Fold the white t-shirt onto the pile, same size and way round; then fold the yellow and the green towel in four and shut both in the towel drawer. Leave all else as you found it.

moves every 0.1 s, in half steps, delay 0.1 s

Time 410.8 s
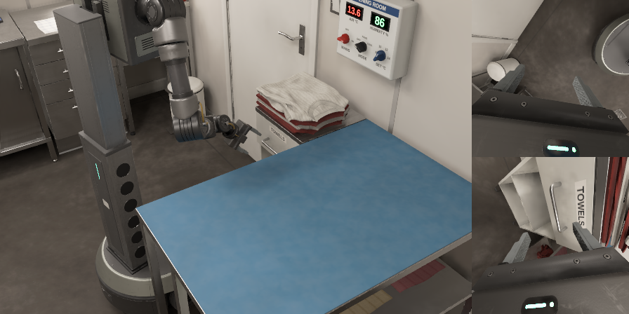C535 R502798697561570536561429535089e448723614 L407748827520597517455524414097e347648841

R461472479498500503500
R460472478497500505510 L500500500500500500507
R460470478497500505500
R463472477498500503500
R476482485
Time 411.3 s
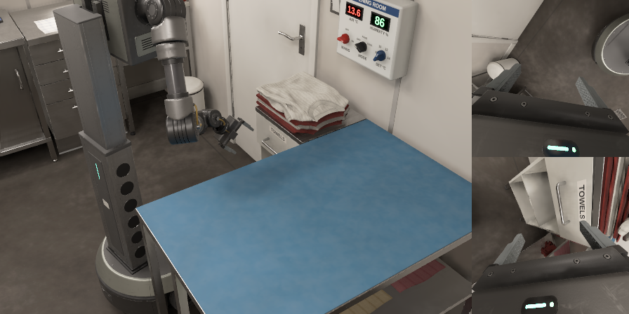C535 R491789691558574534564433537110e442719605 L407748827520597517455524414110e347648841

R491494495
hold
hold
hold
hold
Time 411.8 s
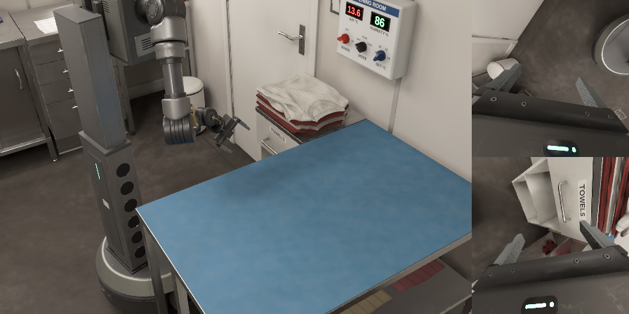C535 R489788689558574534564433537110e441719604 L407748827520597517455524414110e347648841

hold
hold
hold
hold
hold
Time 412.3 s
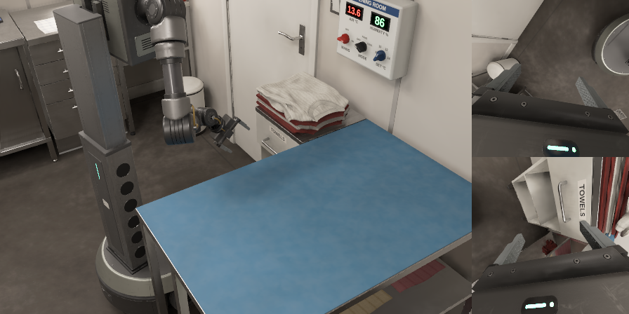C535 R489788689558574534564433537110e441719604 L407748827520597517455524414110e347648841

hold
hold
hold
hold
hold
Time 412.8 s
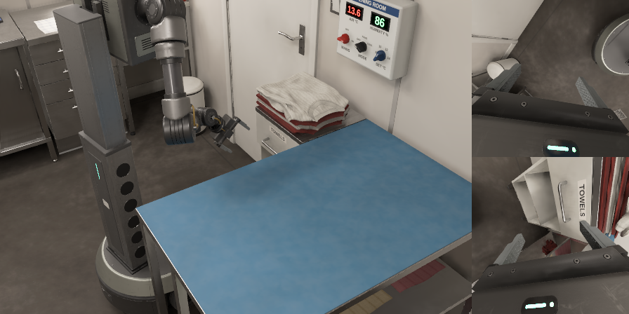C535 R489788689558574534564433537110e441719604 L407748827520597517455524414110e347648841

done
